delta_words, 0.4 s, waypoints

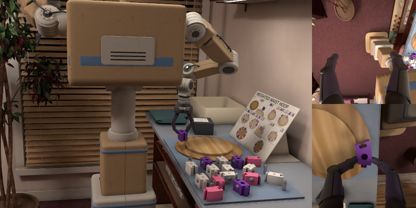R 151 526 1624, -1 100 -1, -100 -1 -7, 27, tips 0 -21 145, 0 23 146. L -456 101 1562, 0 100 0, 98 0 21, 126, tips 0 75 146, 0 -74 147. Base. Camera 1390, 1 23 97, 100 -4 0

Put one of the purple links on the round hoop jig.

R right 1 down 8 away 1 tipnear 1 cw 1 tipleft 1 close 15t500532484i500453472 L right 0 tipaway 0 B500500500
